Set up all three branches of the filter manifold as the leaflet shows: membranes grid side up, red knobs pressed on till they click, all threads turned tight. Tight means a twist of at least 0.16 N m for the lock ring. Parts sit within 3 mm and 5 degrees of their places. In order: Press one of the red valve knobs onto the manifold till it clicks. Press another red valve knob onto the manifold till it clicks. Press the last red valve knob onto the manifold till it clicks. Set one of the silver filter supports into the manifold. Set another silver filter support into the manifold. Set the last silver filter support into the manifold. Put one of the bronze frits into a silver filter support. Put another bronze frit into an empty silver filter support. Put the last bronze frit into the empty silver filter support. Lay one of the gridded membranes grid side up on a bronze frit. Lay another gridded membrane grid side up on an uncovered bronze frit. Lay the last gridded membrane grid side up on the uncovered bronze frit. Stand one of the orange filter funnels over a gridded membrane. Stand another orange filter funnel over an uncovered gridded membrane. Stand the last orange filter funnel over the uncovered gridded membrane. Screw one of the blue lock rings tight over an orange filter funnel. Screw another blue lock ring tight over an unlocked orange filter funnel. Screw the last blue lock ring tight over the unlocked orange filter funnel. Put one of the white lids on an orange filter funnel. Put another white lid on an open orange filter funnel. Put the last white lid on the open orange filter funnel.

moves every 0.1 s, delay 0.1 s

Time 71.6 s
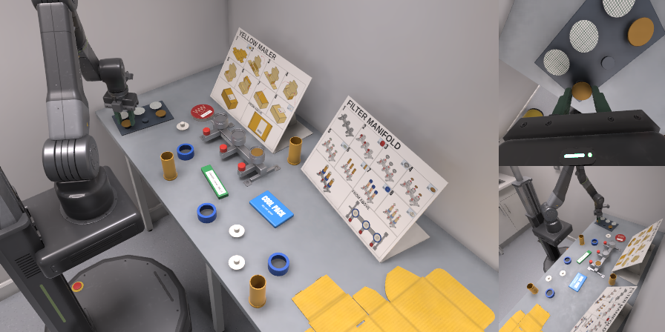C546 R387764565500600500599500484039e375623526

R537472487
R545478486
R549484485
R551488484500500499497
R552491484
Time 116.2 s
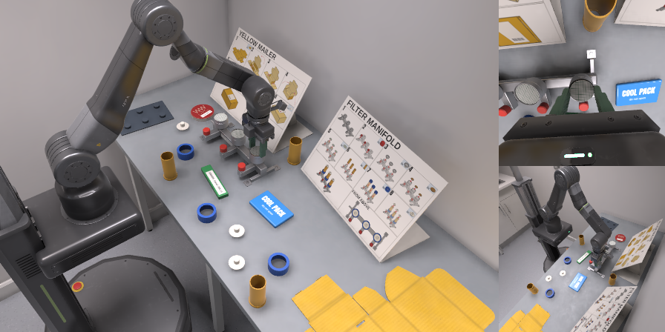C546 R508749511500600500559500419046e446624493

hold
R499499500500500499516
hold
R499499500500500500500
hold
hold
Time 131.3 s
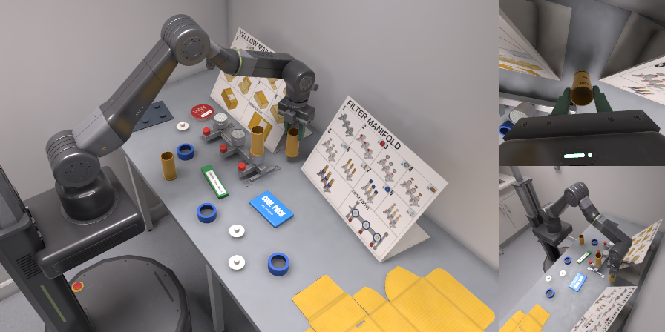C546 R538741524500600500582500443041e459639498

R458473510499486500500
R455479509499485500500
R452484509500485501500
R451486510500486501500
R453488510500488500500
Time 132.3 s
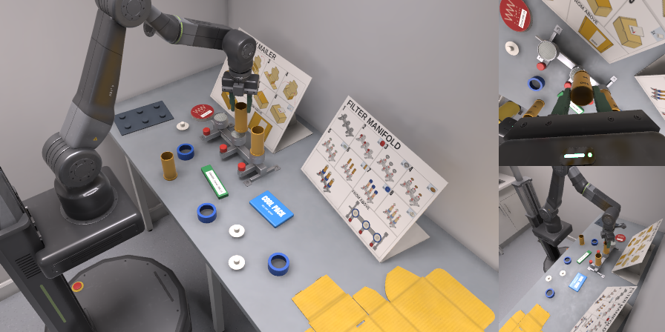C546 R493724533500600500599500484041e427613495

hold
hold
hold
R500507500
R500514500
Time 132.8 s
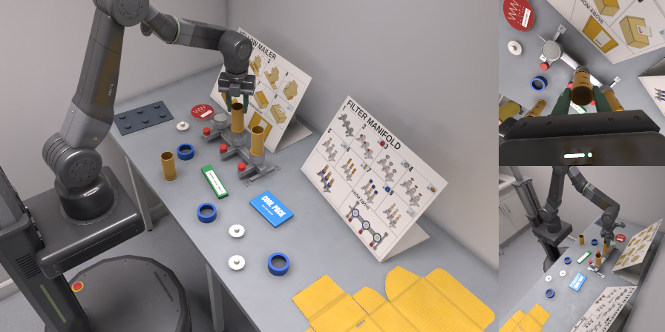C546 R492725534500600500599500484041e427613495

R500514500
R499509499
R499504499
hold
hold
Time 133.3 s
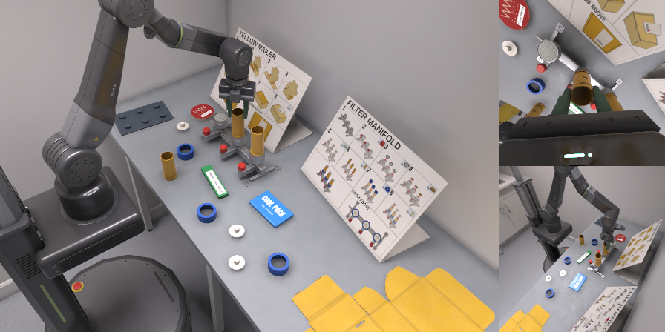C546 R492731534500600500599500484041e429615497

R499500499500500499521
hold
hold
hold
hold
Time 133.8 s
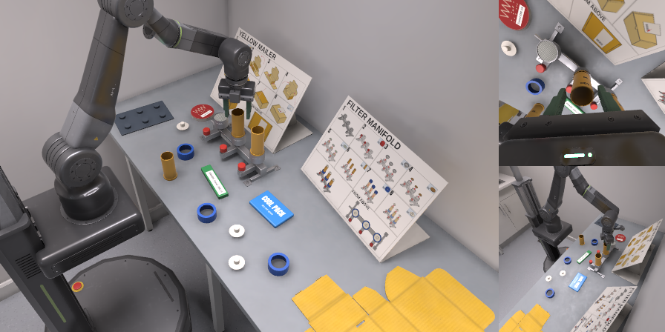C546 R492731534501600500599499484062e429615497

hold
R500494499
R500485499
R495478497500498500500
R487474494500494500500
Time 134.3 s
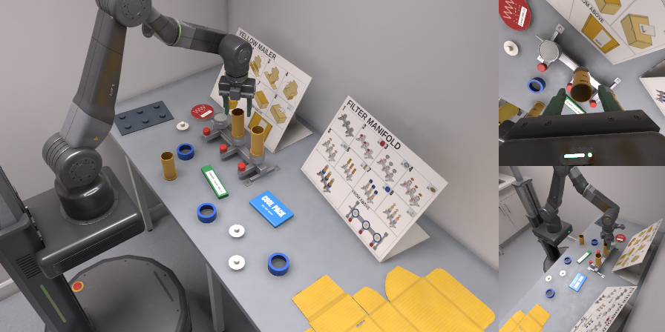C546 R492726533501600500599499485062e426613495

R475480488500490500500
R463493481500487500500
R456505477500484501500
R455512477500482501500
R457516478500482500500
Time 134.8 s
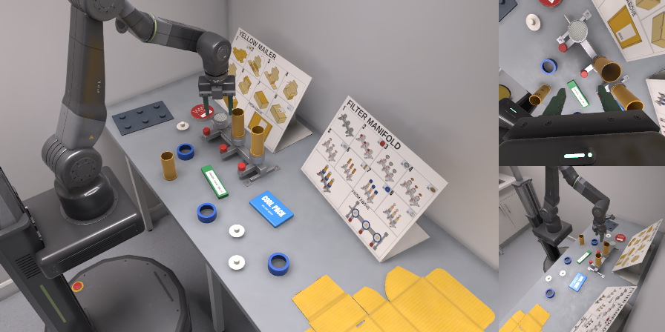C546 R475723525500600500600500508062e415606487

R459517479500482500500
R459518479500481500500
R458519479500481500500
R457520478500482500500
R457521478500484501500
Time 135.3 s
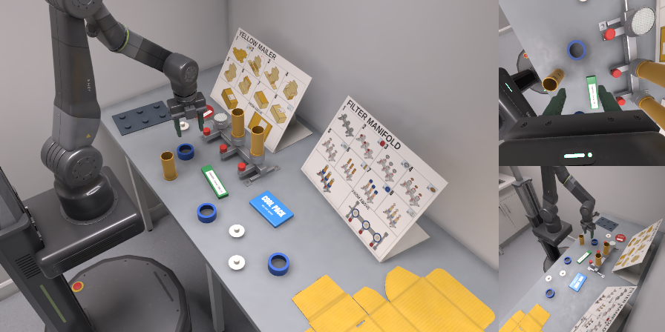C546 R452733513501600500591499542062e405601482

R461520480500486501500
R468518484500490500500
R478515489500495500500
R489511494500498500500
R496507497
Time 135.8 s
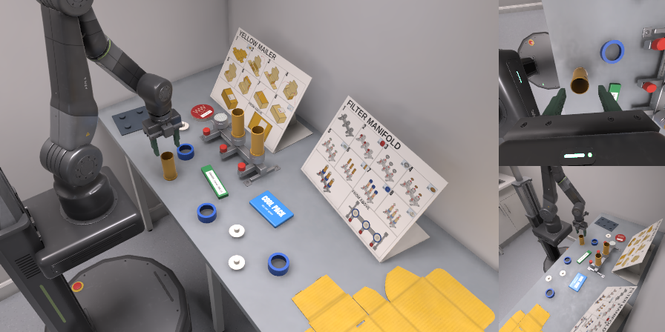C546 R435743505501600500581499559062e401601482

hold
hold
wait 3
R501500500
hold
R500500500
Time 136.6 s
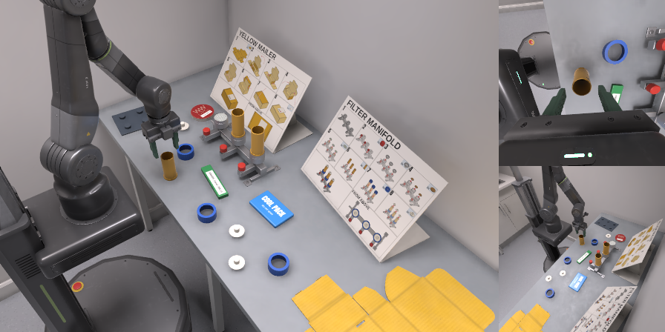C546 R435744504501600500581499559062e402601484

hold
hold
R499506499
R499512499
R500516500
R500518500
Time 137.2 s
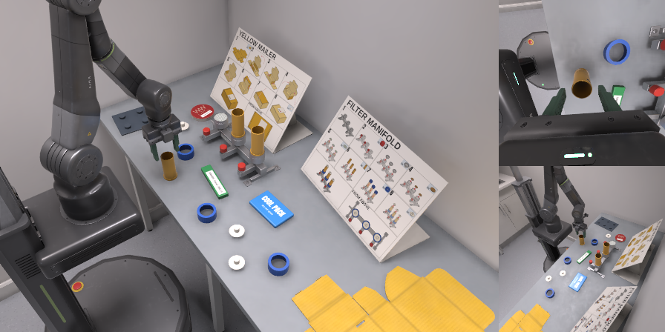C546 R435748504500600500581500559062e405603489

R499515499
R499509499
hold
hold
hold
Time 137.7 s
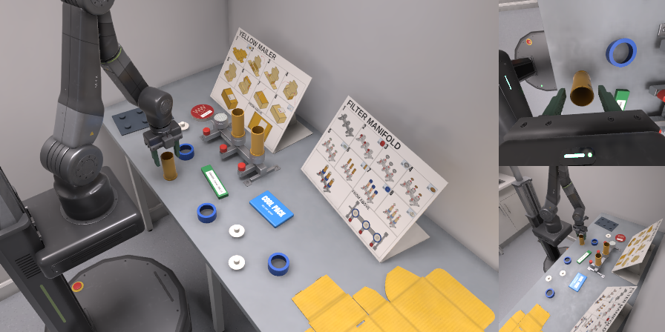C546 R435753504500600500581499559062e409606494

R500500499500500501476
hold
R500500500500500500500
hold
hold
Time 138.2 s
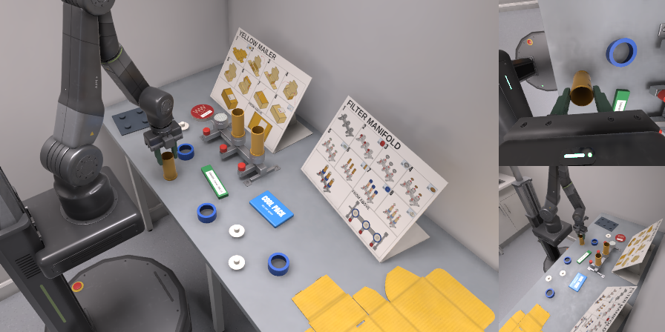C546 R435753504500600500581500559041e409606494

hold
R500495500
R501487500500499500496
R505478506500495500500
R513469516500490500500
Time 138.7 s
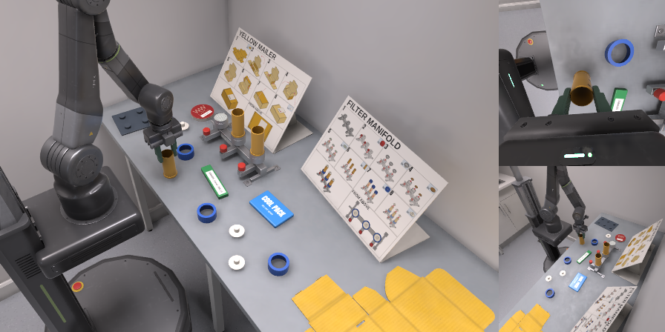C546 R436748505500600500579500562041e405603489

R521468526500487500500
R526472532500485500500
R529478535500483500500
R529482535500483500500
R529485535500483500500
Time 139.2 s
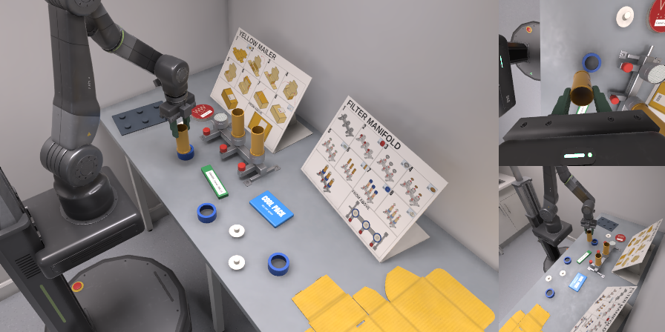C546 R448735521500600500560500580041e404602485

R529486535500482500500
R529487536501482499500
R529487537501483499500
R530487537500484500500
R530488537500485500500
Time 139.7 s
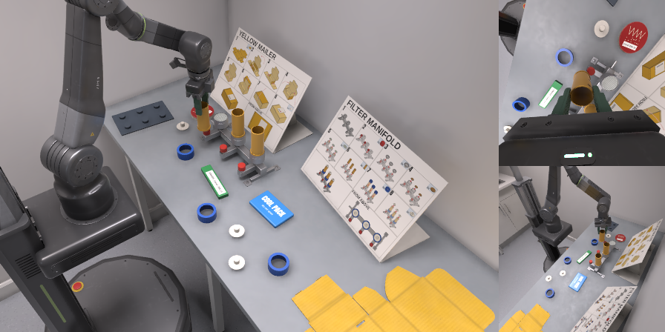C546 R466727543500600499528501596041e413608497

R527491533501489500500
R521494525501493500500
R514498516500496499500
R507502508
R502503503
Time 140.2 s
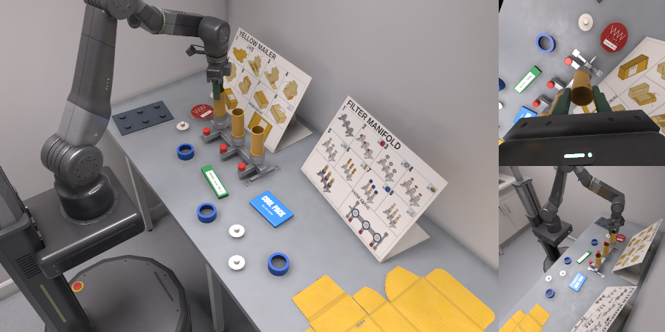C546 R476724555500600499516501599041e418613504

R500501500501500500500
hold
hold
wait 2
R499499498
hold
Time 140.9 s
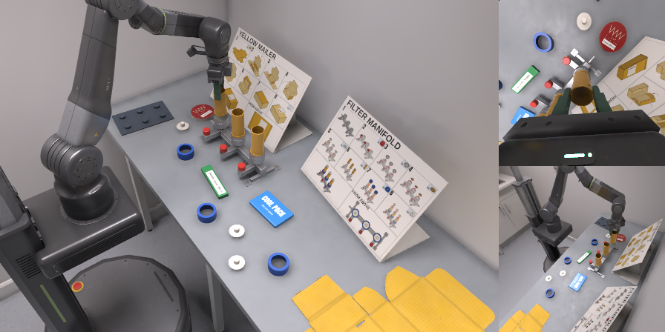C546 R476725556500600500516500599041e419614505

hold
hold
R499506499
R499513499
R499514499
R499509499
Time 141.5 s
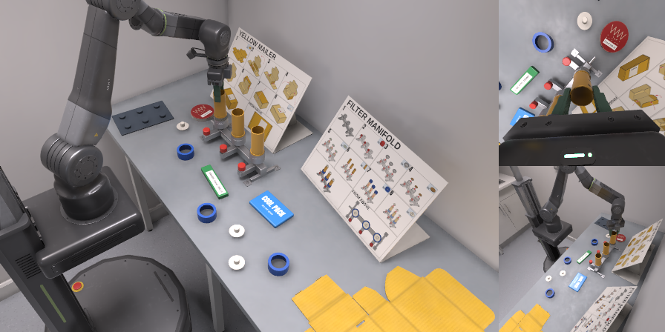C546 R476728556500600500516500599041e420615506

R499504498
hold
R500499499
hold
R500499499500500500535
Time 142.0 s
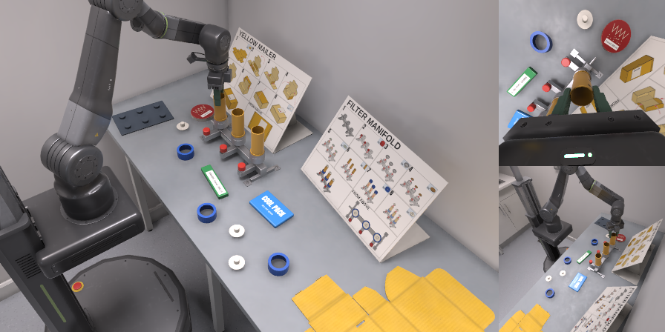C546 R476731556500600500516500599041e420616507

hold
hold
hold
hold
hold
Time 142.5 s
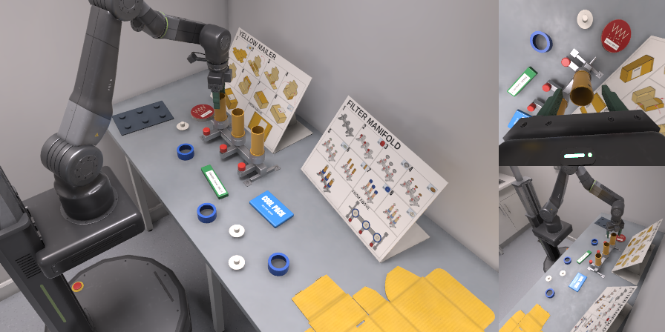C546 R476731555500600500516500599076e421616507

R499498499
R499491499
R499483499
R495475495500498500500
R489473490500495500500
R478482481500493500500
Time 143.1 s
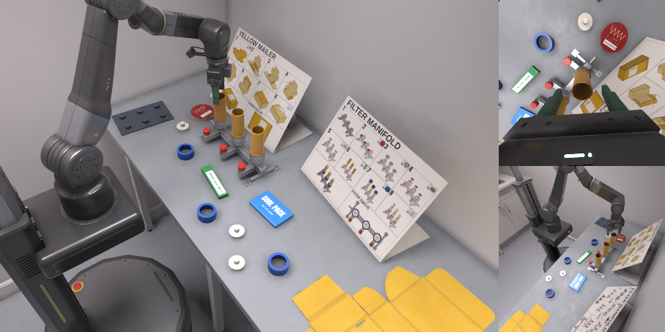C546 R475724555500600500514500599076e418613504

R468496474500491500500
R463508470500489500500
R463517470500487500500
R467525472500487500500
R470531475500487500500
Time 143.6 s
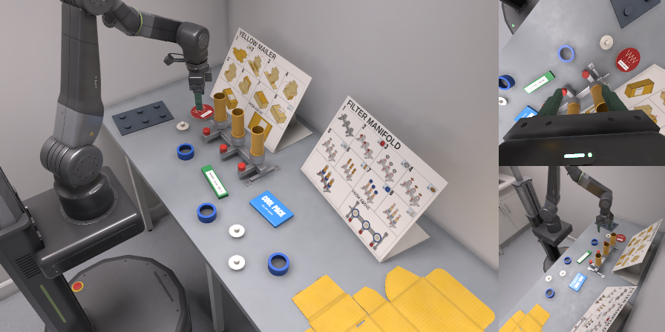C546 R459724542500600500496500600076e408605493

R475538479499487501500
R480543483499487501500
R486546489500488500500
R491546492501490500500
R495539495500493500500
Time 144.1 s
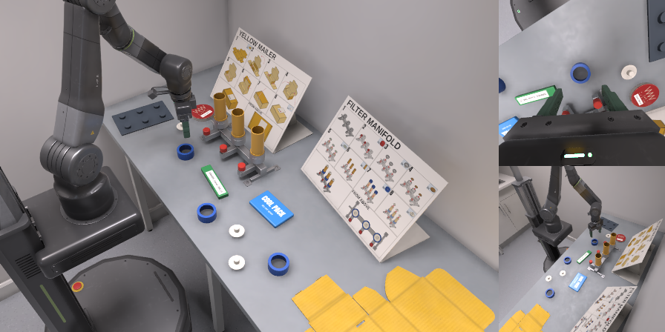C546 R446748531500600500470500595076e411611503

R497530497500495500500
R498520499
R500511499
R500504499
hold
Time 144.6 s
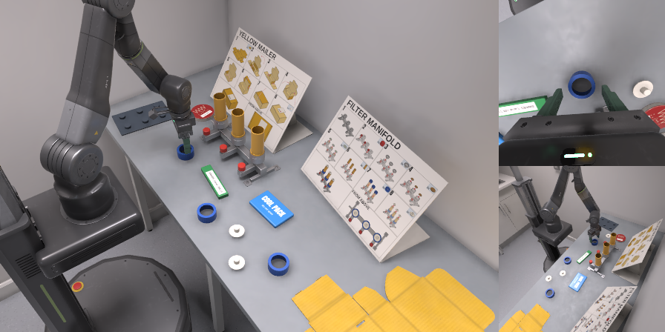C546 R445761530500600500464500593076e416617511

hold
hold
R500505499
R500511499
R500511499
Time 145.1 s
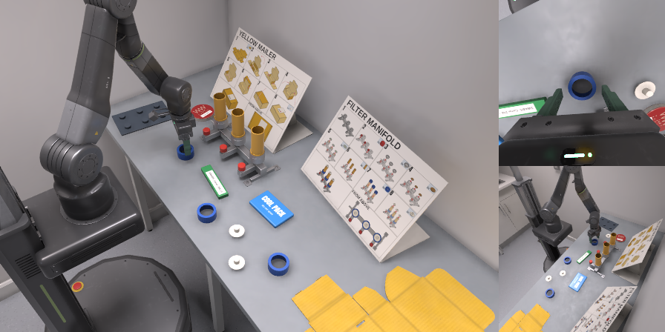C546 R445762530500600500464500593076e416617512

R499508499
R499504499
hold
hold
R500499499500500500480
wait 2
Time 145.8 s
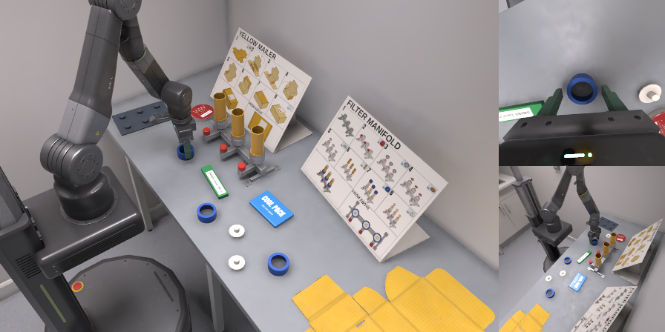C546 R445766530500600500464500593076e418620515

hold
hold
hold
R499498499
R500492499500500500497
R500482500500499500500
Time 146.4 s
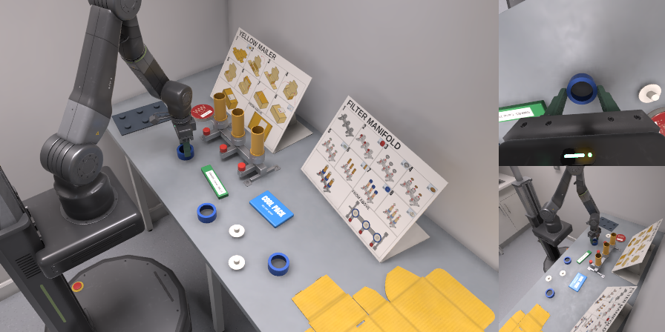C546 R445764530500600499464500593058e417619514

R501467500501497500497
R501456501500495500497
R503450502500493500497
R506450504500492500500
R510451507500492500500
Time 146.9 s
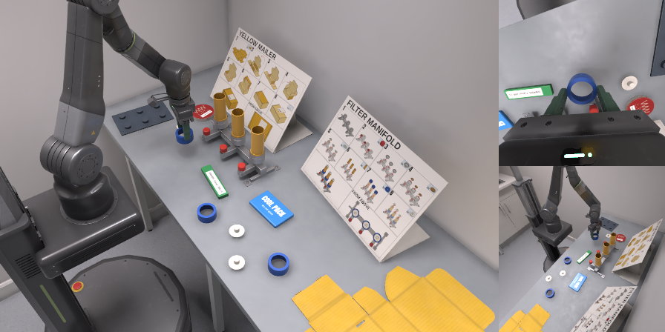C546 R447741532500600500455500589058e408607496

R513452510500492500500
R518455514500492500500
R523460518500492500500
R528467523500492500500
R533474526500492500500
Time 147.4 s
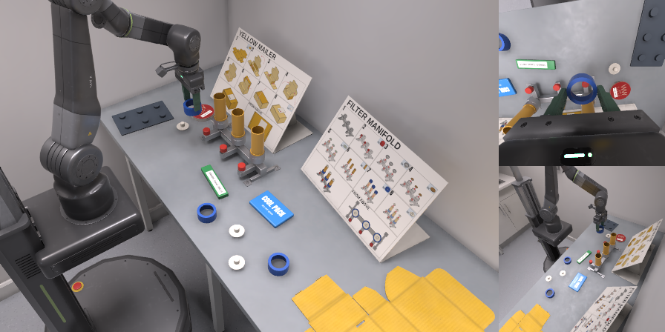C546 R456720539500600500443500582058e404603488

R536482529500493500500
R536488529500494500500
R529496523500495499500
R521504517500497499500
R511508509
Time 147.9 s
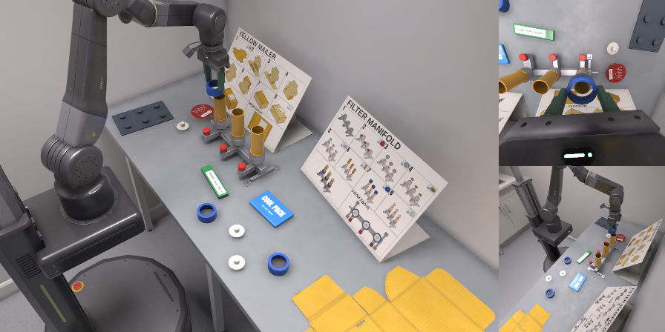C546 R474713554500600500434500575058e414609498

R504508502
hold
R499500499
hold
hold
R500506499
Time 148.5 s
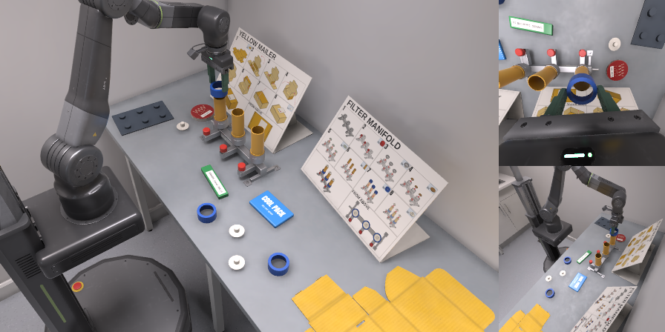C546 R476716555500600500433500575058e416611501

R500512499
R500516499
R499518499
R499520499
R499521499
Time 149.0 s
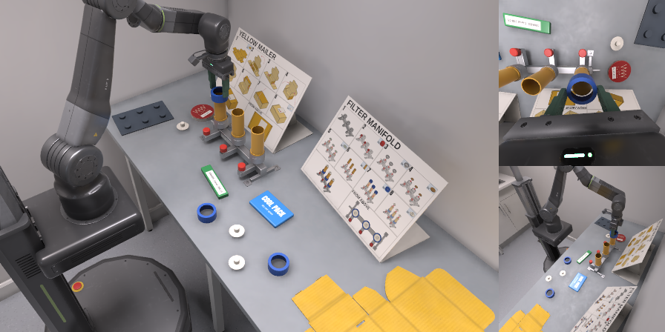C546 R476724555500600500433500575058e419614505

R500523499
R500526499
R499527499
R499526499
R499521499
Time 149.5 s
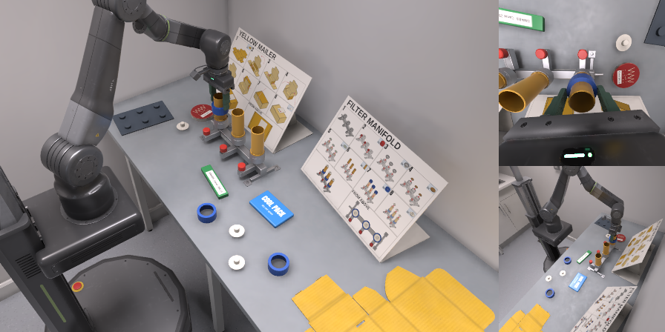C546 R476737556500600500433500575058e422618509

R500517499
R500512499
R499508499
R499504499
R500501499500499500506
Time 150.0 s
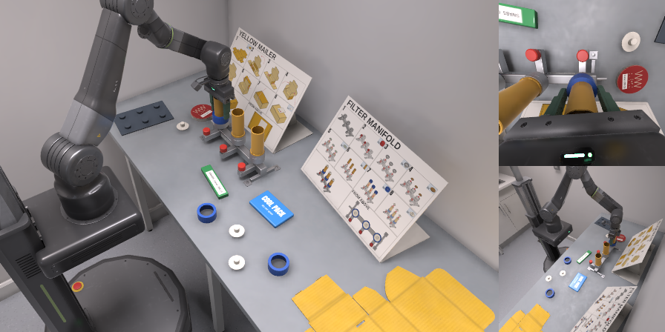C546 R476746556500600500433500575059e425622513

hold
hold
hold
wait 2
R500500499501524500500
R500500499501547500500
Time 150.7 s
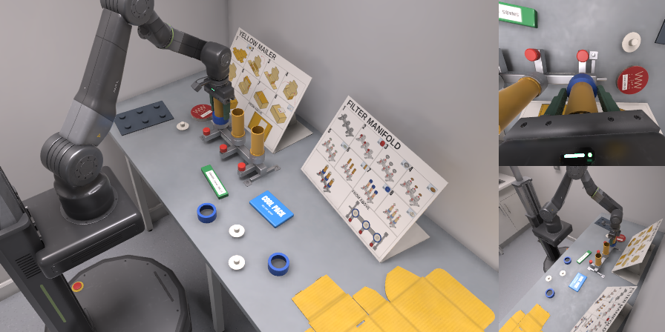C546 R476746556500600500436500577058e425622513

R500500499500555500500
R500500499500555500500
R500500498500556500500
R500500498500556500500
R500500498500556500500
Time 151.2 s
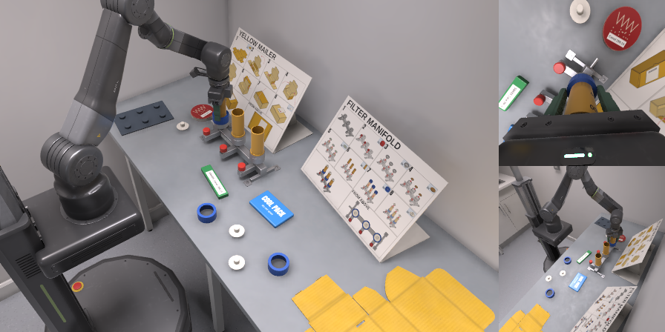C546 R476746556500600500543500590058e425622513

R500500498500556500500
R500500498500556500500
R500500497499555500500
R499500497499555500500
R499500497500556500500
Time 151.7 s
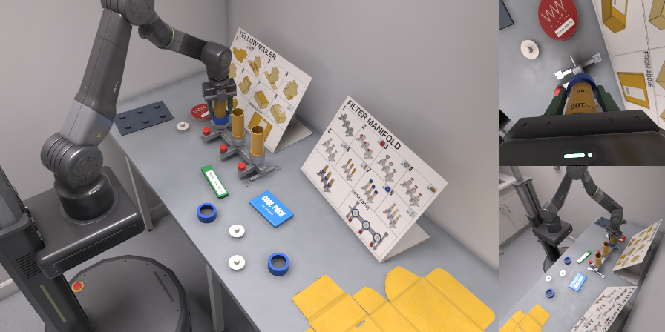C546 R476746556500600500598500519058e425622513

R499500497500556500500
R499500497499556500500
R499500497499556501500
R499500497500555501500
R499500497500555500500
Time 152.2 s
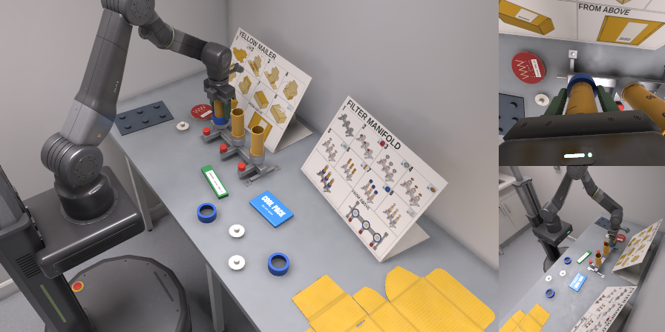C546 R476746556500600500565500424058e425622513

R498500498500556500500
R498500498500556501500
R498500498500556501500
R498500498500556500500
R498500498500556500500
